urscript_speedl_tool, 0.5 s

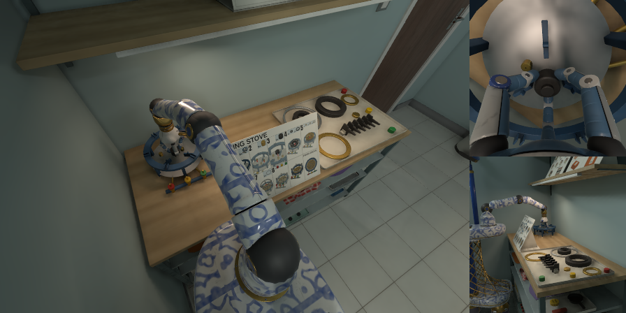R -285 740 613, 1 100 -1, -56 0 -83, 34, tips 0 -24 145, 20 9 146, -23 15 146. Base. Camera 1599, 0 79 61, 100 0 0

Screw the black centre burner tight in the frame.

speedl(in_tool([0.001, 0.000, 0.001, -0.01, 0.00, 2.08]), a=5)
rq_move(223)
set_thumb([0.000, 0.001, 0.000])
set_index([-0.005, -0.002, -0.004])
set_middle([0.002, -0.005, -0.002])
set_base([0.000, 0.000, 0.000])
